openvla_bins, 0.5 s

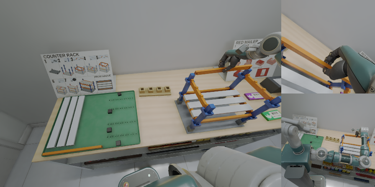R 436 -131 579, 2 60 80, -11 -79 60, 7, tips 16 36 124, 24 57 126, 7 57 125, -10 43 56, -22 42 51. Base. Head -19 52. Camera 1529, 0 -62 -79

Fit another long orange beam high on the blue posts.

129 139 142 128 124 131 0 128 128 128 128 128 128 128 128 128 128 128 128 128 128 128 128 128 128 128 128
